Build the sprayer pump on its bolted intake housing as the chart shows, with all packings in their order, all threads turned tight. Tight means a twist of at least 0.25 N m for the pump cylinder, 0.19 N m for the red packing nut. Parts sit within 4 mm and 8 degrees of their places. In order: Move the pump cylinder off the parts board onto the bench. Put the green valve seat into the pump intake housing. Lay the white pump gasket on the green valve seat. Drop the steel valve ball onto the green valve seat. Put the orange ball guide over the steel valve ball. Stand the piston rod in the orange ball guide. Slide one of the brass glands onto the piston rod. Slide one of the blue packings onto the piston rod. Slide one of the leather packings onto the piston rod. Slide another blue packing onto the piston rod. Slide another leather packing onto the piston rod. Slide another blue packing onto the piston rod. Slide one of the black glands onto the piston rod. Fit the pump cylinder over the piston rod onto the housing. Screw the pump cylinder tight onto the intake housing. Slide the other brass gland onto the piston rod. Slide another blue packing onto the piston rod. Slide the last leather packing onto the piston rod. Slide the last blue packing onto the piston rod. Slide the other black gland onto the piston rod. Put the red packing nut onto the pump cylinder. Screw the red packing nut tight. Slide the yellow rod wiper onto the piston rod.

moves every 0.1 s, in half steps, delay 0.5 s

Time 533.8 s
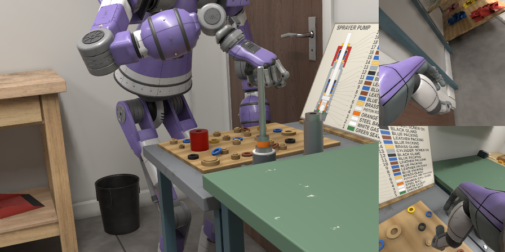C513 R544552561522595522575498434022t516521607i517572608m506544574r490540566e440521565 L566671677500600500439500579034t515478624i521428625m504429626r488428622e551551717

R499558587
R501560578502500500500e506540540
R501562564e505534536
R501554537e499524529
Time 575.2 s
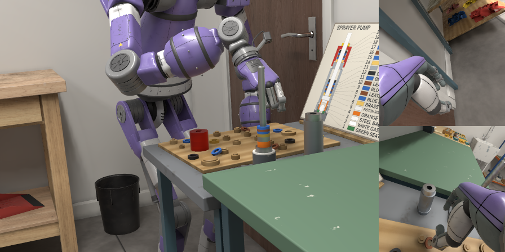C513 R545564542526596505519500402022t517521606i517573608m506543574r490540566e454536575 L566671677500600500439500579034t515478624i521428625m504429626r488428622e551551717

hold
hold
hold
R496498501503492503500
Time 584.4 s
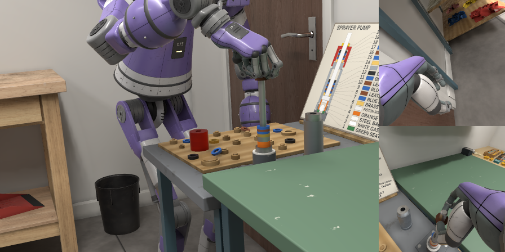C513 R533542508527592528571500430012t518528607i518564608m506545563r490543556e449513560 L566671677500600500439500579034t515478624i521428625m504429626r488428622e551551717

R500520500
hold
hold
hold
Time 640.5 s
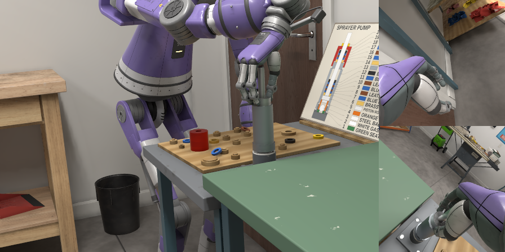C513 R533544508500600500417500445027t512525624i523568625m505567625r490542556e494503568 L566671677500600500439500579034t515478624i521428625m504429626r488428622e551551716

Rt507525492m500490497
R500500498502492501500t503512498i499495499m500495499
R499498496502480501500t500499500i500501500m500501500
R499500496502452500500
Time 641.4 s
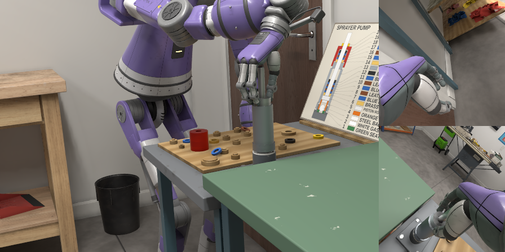C513 R533544508500600499423499436030t513523625i523569625m505568625r490543556e488507566 L566671677500600500439500579034t515478624i521428625m504429626r488428622e551551716

R499502502502388500500
R498502500502386500500t501500500r500498504
R498500500502386500500m501501500r500499505
R500498498502386500500r500499505
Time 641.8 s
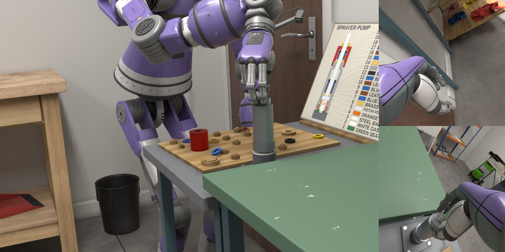C513 R533544508500600499481499402036t514521625i524572625m505571625r490543556e467514562 L566671677500600500439500579034t515478624i521428625m504429626r488428622e551551716

R500498498502388500500r500499506
R501498498501392498500t501501500
R502498500501400498500r500499504
R502498500501410498500
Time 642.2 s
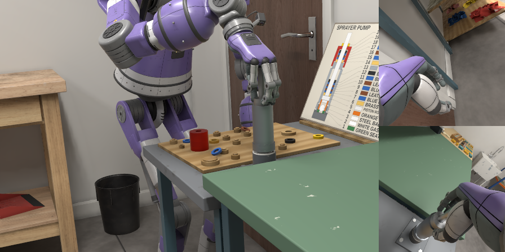C513 R532545508499600500557500418037t514520624i523572625m505572625r490542558e452514560 L566671677500600500439500579034t515478624i521428625m504429626r488428622e551551716

R500500500500422500500
R500498500500444500500
hold
R500500500
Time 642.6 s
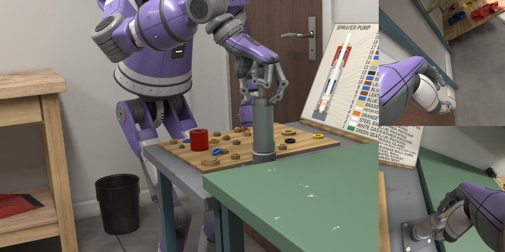C513 R532545508499600500599501483037t515521624i523572625m506573625r490541564e457508558 L566671677500600500439500579034t515478624i521428625m504429626r488428622e551551716

hold
Rt500501500i500499500m500498500
R500502500500504500500t500504500i500495500m500495500
R500502500500510500500
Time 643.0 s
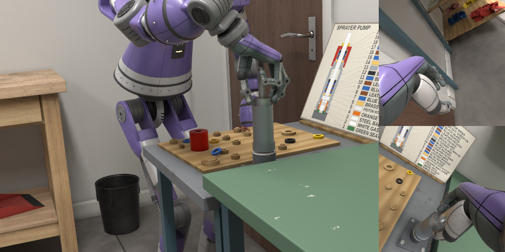C513 R532544508500600500595500530037t515521624i523572625m506573625r490540566e469500557 L566671677500600500439500579034t515478624i521428625m504429626r488428622e551551716

R498500500500518500500t500504500i500495500m500495500
R498500499500524500500t500502500i500499500m500499500
R498500499500550500500t502512498i499495499m500495498r500500498
R498500499500584500500t503521494i499490497m499490496r500500497e417536504
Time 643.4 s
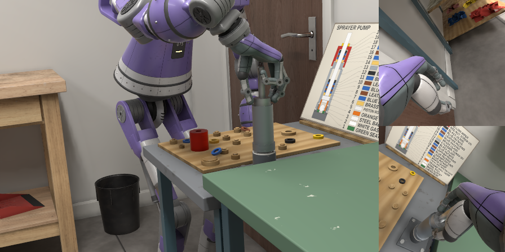C513 R533544508500600500596500529034t515522624i523571625m506571625r490540566e469501557 L566671677500600500439500579034t515478624i521428625m504429626r488428622e551551716

R498500500500604500500t503524492i498487496m499488495
R500500502500608498500i498486496r500500497
R500500502500610498500t504523493i498484496m500486495r500500497
R500500500500608498500m500487496
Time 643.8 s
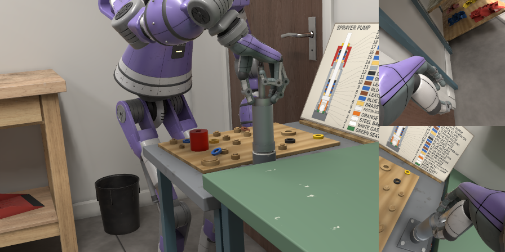C513 R532544508499600500600501508030t514524624i524569626m506569626r490540565e462506557 L566671677500600500439500579034t515478624i521428625m504429626r488428622e551551716

R502500500500608500500r500500497
R502500500500608500500
R502500500498608500500
R502500500500610502500t504525492i498486496r500501498
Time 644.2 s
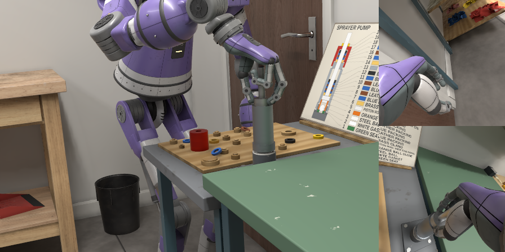C513 R532545508500600500578501437027t514526624i524569625m506568625r490541561e450511559 L566671677500600500439500579034t515478624i521428625m504429626r488428622e551551716

R502500500500610502500
R502500500500608502500
R502500500499602502500t506526492m500489496r500501499e607460523
R502500500500594502500
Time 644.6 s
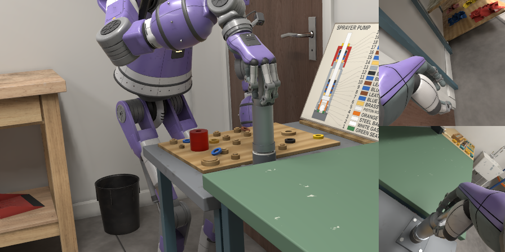C513 R532545508501600500513500401027t514525624i524567625m506566625r490541559e460514561 L566671677500600500439500579034t515478624i521428625m504429626r488428622e551551716

R500500500500576502500
R500500500500542502500
hold
R500500500500502500500
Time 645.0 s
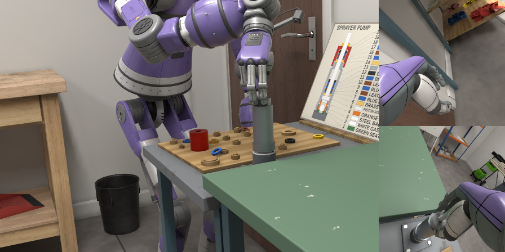C513 R532545508501600500448501415027t513525624i524567625m506566625r490542557e482510564 L566671677500600500439500579034t515478624i521428625m504429626r488428622e551551716

Rt508526492r500501499
hold
R502500500500496500500t505516496i498492498m500493498
R501500498500490500500t500503500i500499500m500499500r500499501
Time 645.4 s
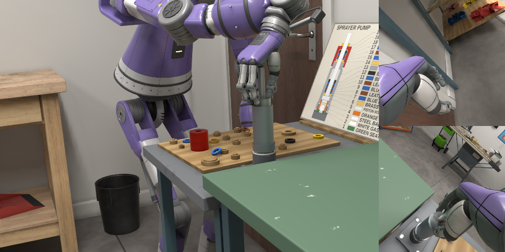C513 R532545508500600500417500445027t513525624i524567625m506566625r490542556e494503568 L566671677500600500439500579034t515478624i521428625m504429626r488428622e551551716

R501500498500472502500t499499500i500501500m500501500
R501500498502440501500t499499500i500501500m500502500
R500500500502414501500t500499500i500502500m500502500
R499500502502398500500t500498500i500503500m500502500e390540471
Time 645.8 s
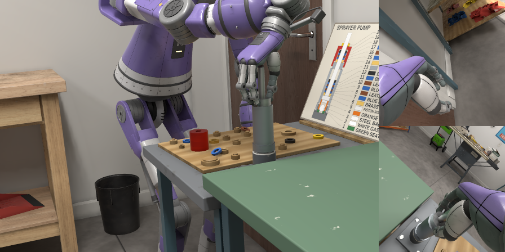C513 R532545508500600499417500445027t514524624i524567625m506566625r490543555e493503568 L566671677500600500439500579034t515478624i521428625m504429626r488428622e551551716

R499500502500394500500t499497500i500504500m500503500
R499502502502390500500t499497499
R500500502502388500500t501499500m500502500r500499504e402502485
R500500500502388500500t501501500r500499505
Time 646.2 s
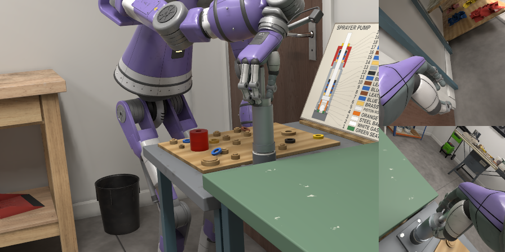C513 R533544508500600500437500423032t513522625i524568626m506569626r490542557e482510564 L566671677500600500439500579034t515478624i521428625m504429626r488428622e551551716

R500500500502388500500t502502500r500498506
R500500500502390500500r500499505
R500498498501392498500r500499504
R501498498501394498500
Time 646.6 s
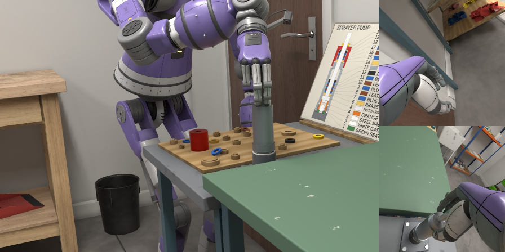C513 R532545508499600500507500400038t513519624i524572626m506572626r490542557e460514560 L566671677500600500439500579034t515478624i521428625m504429626r488428622e551551717

R501498496501396498500
R501498498501404498500
R502498500501412498500
R502498500500424500500r500500501
